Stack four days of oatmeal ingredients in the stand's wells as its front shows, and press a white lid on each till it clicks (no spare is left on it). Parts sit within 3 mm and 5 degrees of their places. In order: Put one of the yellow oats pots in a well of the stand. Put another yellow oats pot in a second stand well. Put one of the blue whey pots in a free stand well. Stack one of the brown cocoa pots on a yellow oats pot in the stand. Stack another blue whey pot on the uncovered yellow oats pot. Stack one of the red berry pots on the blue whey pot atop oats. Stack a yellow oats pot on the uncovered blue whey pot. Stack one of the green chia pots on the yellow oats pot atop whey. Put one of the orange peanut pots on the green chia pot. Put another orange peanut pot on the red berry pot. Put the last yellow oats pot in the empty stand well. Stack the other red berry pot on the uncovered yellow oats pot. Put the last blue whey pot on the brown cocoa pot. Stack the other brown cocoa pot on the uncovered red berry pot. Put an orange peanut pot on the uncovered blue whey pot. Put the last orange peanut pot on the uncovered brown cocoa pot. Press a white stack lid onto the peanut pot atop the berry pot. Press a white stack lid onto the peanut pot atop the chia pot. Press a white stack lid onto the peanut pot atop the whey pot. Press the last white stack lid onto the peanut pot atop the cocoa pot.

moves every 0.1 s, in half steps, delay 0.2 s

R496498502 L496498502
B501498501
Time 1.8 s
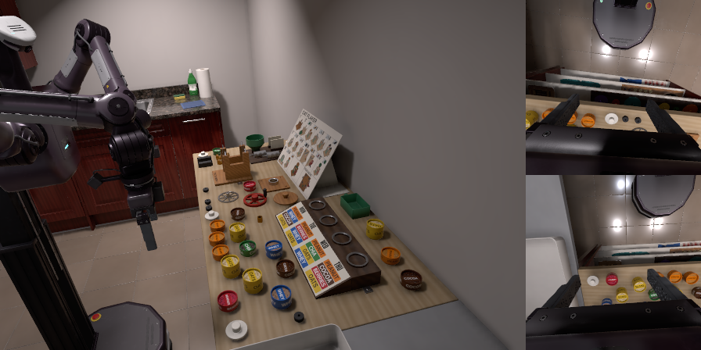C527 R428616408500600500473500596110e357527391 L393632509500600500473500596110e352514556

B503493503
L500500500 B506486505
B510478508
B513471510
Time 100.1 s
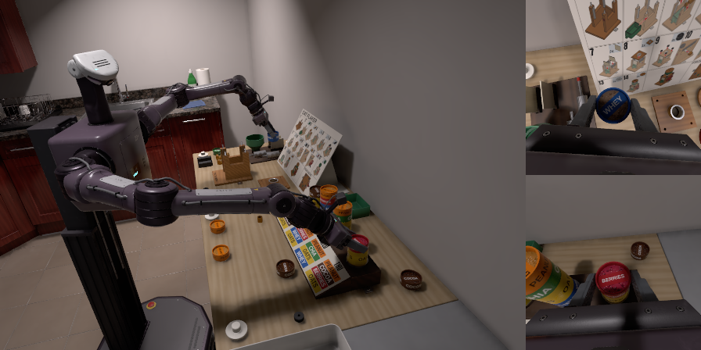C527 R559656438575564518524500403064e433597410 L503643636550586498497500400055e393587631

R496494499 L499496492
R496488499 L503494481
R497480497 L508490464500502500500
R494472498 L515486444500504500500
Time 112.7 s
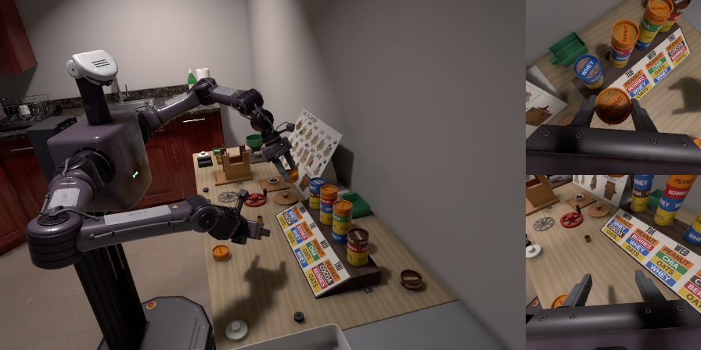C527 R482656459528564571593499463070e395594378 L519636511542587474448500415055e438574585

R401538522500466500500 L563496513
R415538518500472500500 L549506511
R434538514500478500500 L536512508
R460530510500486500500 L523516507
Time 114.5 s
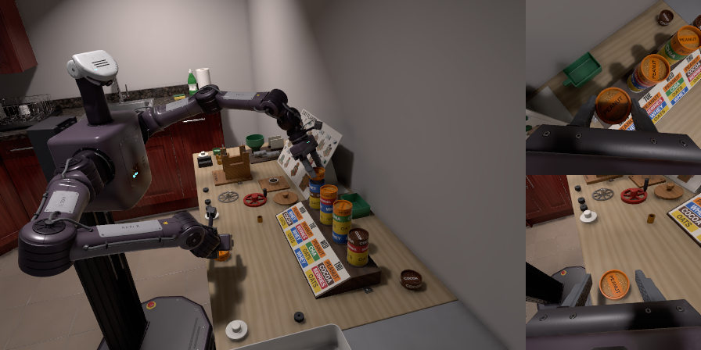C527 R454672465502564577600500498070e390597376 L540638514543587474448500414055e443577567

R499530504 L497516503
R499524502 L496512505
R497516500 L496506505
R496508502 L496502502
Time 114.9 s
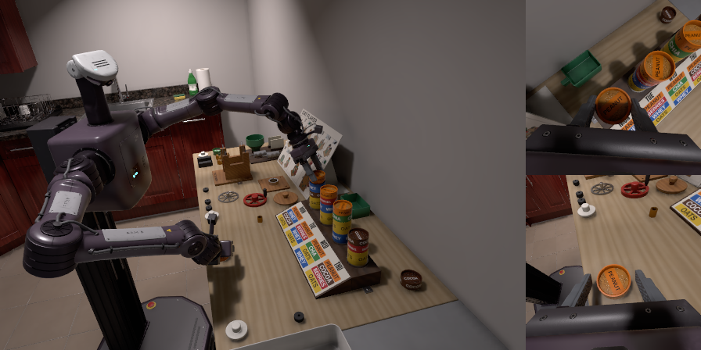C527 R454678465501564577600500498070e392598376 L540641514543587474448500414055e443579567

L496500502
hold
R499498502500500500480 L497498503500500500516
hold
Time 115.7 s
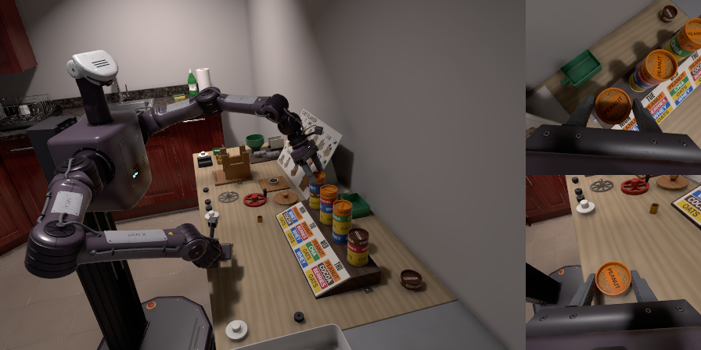C527 R454680465501564577600500498055e393599377 L541642514543587474448500414070e443579567

R499496502498500499495 L496498502
R499488502 L496488502
R500476500 L495474503
R507460498500502500500 L487458502500502497500
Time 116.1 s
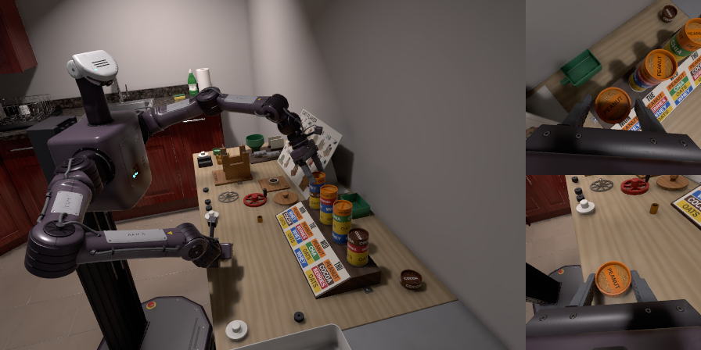C527 R454679465502564577600499498054e392598377 L540641514543587474448500414071e443579567

R521446497500508500500 L479448503500506497477
R546444493500516500500e504484498 L465462506498510499500
R572448488500522500500 L452480506497514497500e484484555
R588452484500526500500 L440498508495520496500
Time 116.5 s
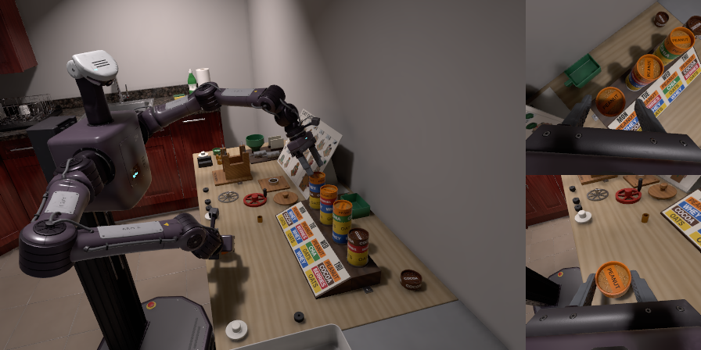C527 R457670464505564576600499494054e390597376 L538633514543586472446500416071e442575570

R592454483500530500500 L427510507494524495500
R594454481501532498500 L414522507495528493500
R594454478501532498500 L404532506494532495500
R594456478500532500500 L397536505491534495500
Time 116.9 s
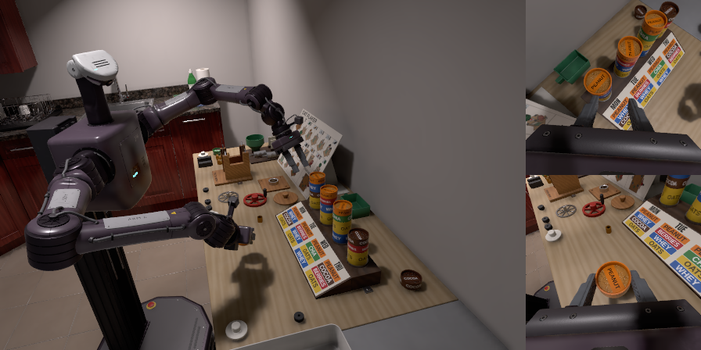C527 R480659459523564573595500470054e395594378 L521634516541583462431501428048e435574592

R596458478500532500500 L394536508491534495500
R595460480498532499500e542484521 L391534508491536495500
R595462477498532499500e546480527 L391534508491536495500
R596464475500532500500 L393536507490536496500
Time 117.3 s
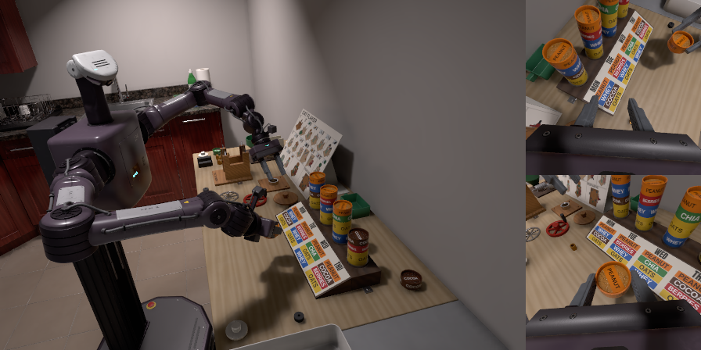C527 R499650455538564567587500451054e400593380 L501641517534579449416501445048e428580606

R598466477501532498500 L393540507490536496500e449528549
R598466477500534497500 L394542508490536496500e450524541
R596466475498534499500 L394544508490534499500
R593464476500532500500 L396546509490534499500
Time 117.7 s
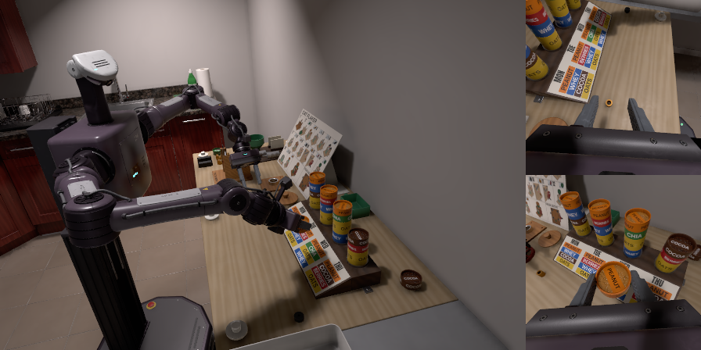C527 R521643449553564556572500431054e410589386 L478650519521574436405501470048e415586620

R593464476500532500500 L397546508490534499500
R592474474498532499500 L397546508492532501500
R585488476498530499500 L400546511492530501500
R568502480498524499500 L417546510492526501500
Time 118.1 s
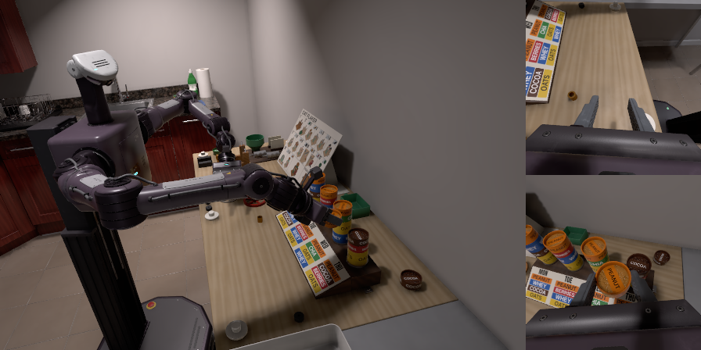C527 R543636443565564541553501415054e421587396 L455660521504568427400501495048e404593627

R549512487498518499500 L434544506494520500500
R529518491500512500500 L458534503497514500500
R515518492500506500500 L477524501499508502500
R504512495 L489512501
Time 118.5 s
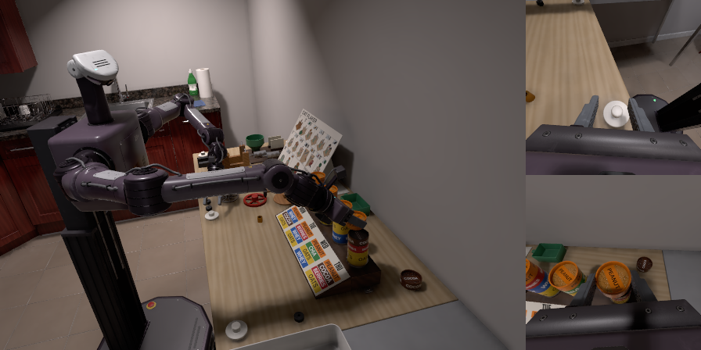C527 R557637440571564530538500408054e431587408 L438670523491565424401501513048e398597630

Le507494495
hold
L500498500
hold
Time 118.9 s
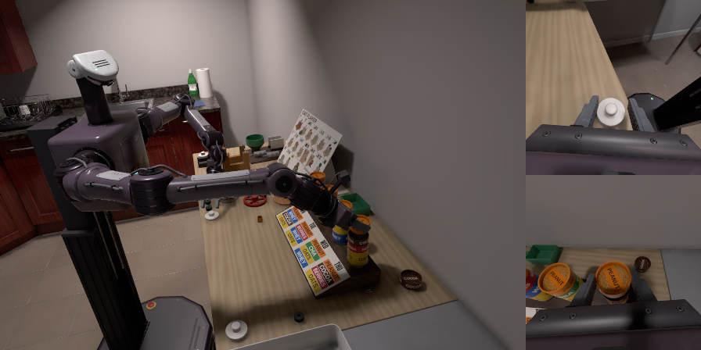C527 R559639439571564528537500407054e433589410 L436672523489564424401500515048e399597630

hold
R496498499 L501500498
R494498498
L501498498
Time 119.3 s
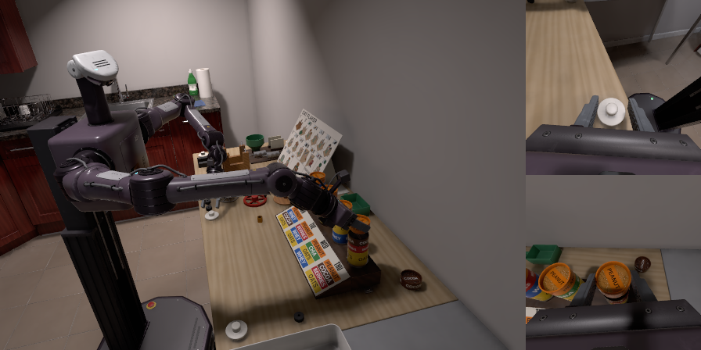C527 R559639439571564528537500407054e433589410 L437673523489564424401500515048e399597630

hold
hold
hold
R497506500 L496506502
R497512500 L494516500
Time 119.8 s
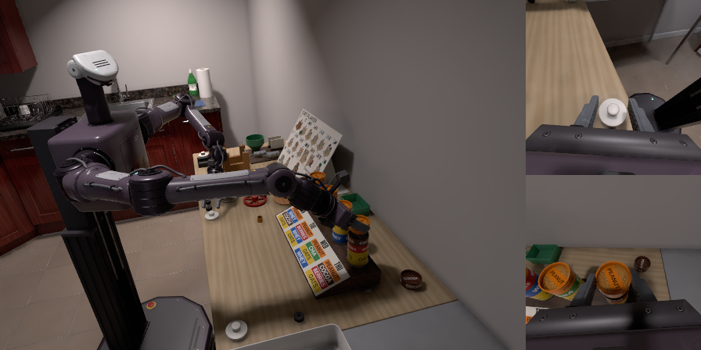C527 R558639439571564528537500407054e433589410 L437672523489564424401500515048e399597630

R497518500 L496524499
R497518500 L497526500
R497514500 L497520500
R497506500 L497514500
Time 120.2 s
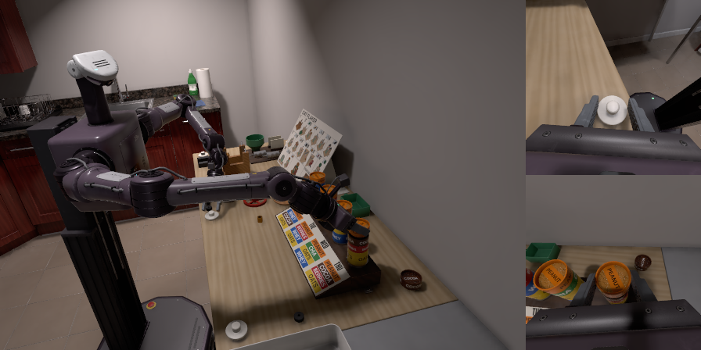C527 R559642439571564528537500407054e433590410 L437677523489564424401500515048e400598629

R496502499
hold
R496498499500500500516 L497498500500500500465
hold
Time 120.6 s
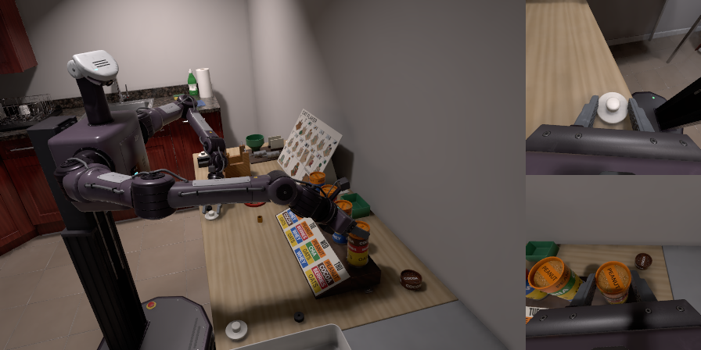C527 R559644439571564528537500407054e433591410 L437679523489564424401500515048e401599629

hold
hold
hold
hold
L500498500
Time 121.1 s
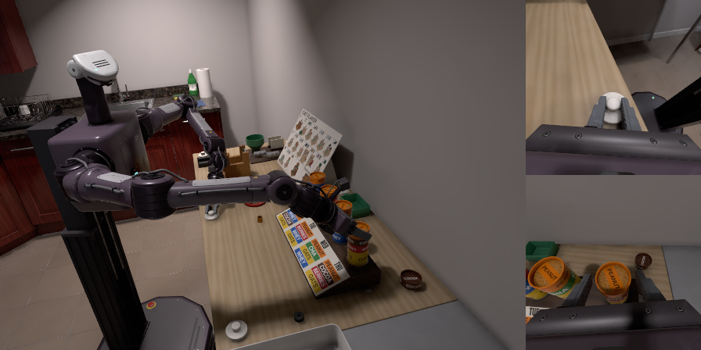C527 R559644439571564528537500407070e433591410 L437679523489564424401500515022e401599629

R497490500 L500490500
R496478502 L501476498
R493462499500502500500 L507458495500498500500
R487452494498504499500 L519446493500494500500
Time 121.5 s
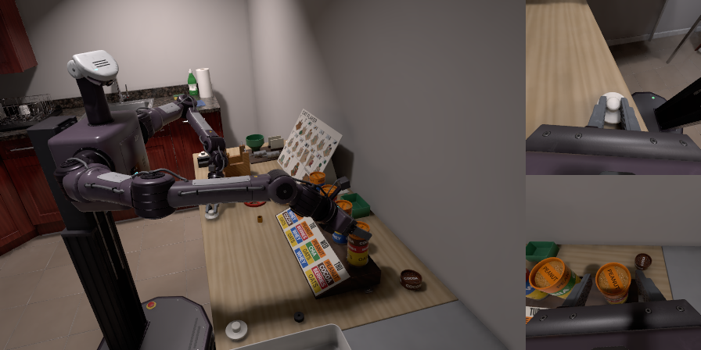C527 R559643439571564528537500407070e433591410 L437678523489564424401500515022e401599629

R475460489500508500500 L543444485500488500500
R468474482500512500477 L568446477500484500500
R459492474500518500500 L583448472500480500500e544478477
R448506468500522500500 L587450470500478500500
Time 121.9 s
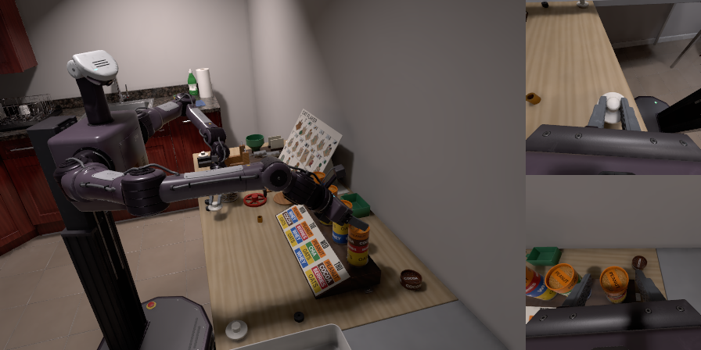C527 R555634437573564525532500405070e430587407 L444666520494564424400500508022e401597629

R434520463500526500500 L587452470500478497500
R425524458500528500500e451506449 L586452472500478497500
R421526457500530500500e453502456 L588452473500478500500
R419526456500532500500 L589454472500478500500
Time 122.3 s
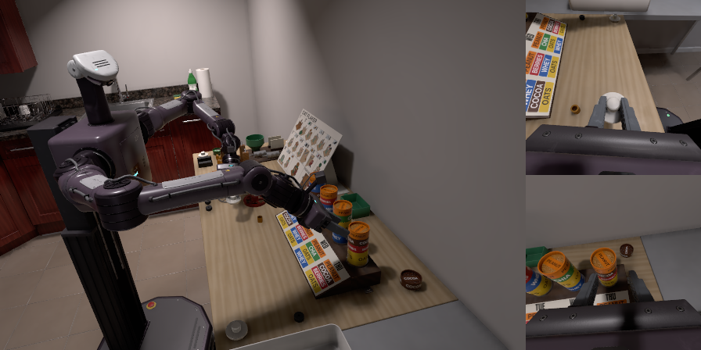C527 R543637430576564511515500401047e421587395 L464656514506564424400500492022e410592624

R419528456502532501500 L590456473498478499500
R421530454502532501500 L592458474498478499500
R418530454500532500500 L592460474501476498500
R419532456500532500500 L590462473501476498500
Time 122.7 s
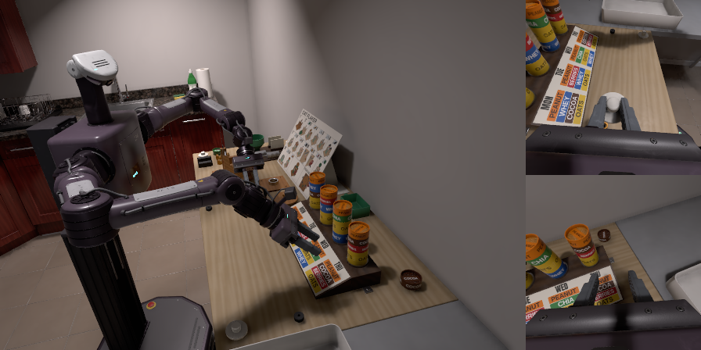C527 R523644418576564490487500401047e407590384 L487645506520564426404500474022e422588614

R419534456500532500500 L590462473498476499500
R418536457499530502500 L592462474498476499500e543482439
R419538458499530502500 L592460474500478500500
R421538457500532500500 L589458475501478498500
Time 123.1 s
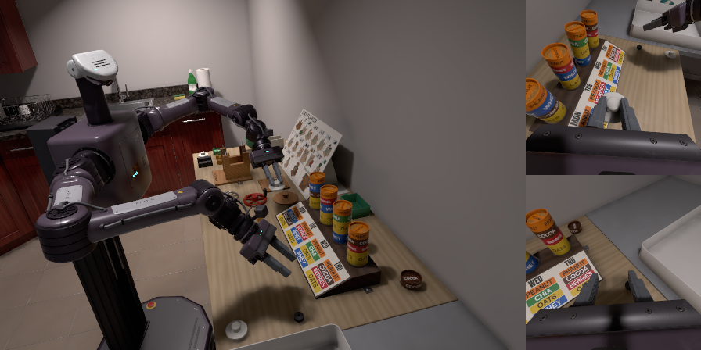C527 R505652408572564472464500407047e397593379 L508636500533564431410500457022e432585602

R421540457502532501500 L589460475501476498500
R419540458500530503500 L591464476500476500500
R422540461499530502500 L586474478498478499500
R428540463500528500500e494504500 L579488479500480497500
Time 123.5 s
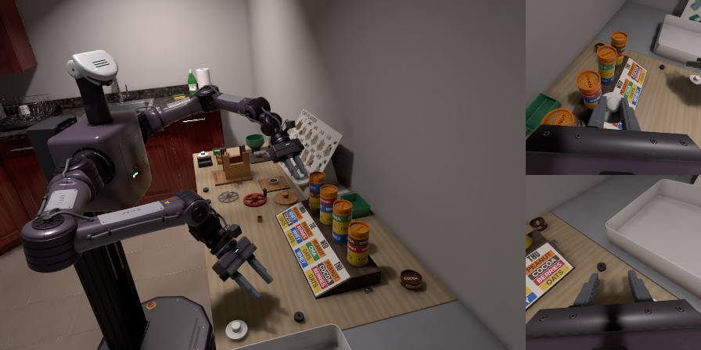C527 R490659400565564458445501416047e392595377 L527629494543565437417500444022e438582590

R442540473500522500500 L563504486501484498500
R459536480500516500500 L545512491501488498500
R472530489499510502500 L528518498500492500500
R486518495499506502500 L514516499498494499500
